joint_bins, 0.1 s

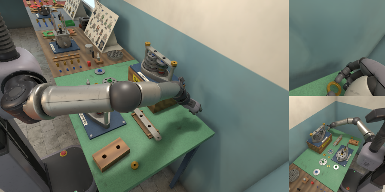R joints 110 38 42 68 72 41 -63, 689 -298 68, 39 24 -89, 50 -86 -1, 11, tips 14 22 90, 15 54 92, 5 37 57, -9 35 50. Torso joints 662. Base. Camera 137 -607 636, 46 59 -67, 83 -54 10

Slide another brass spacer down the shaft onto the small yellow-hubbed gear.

128 128 128 128 128 128 128 24 128 128 128 128 128 128 128 128 128 128 128 128 128 128 128 128
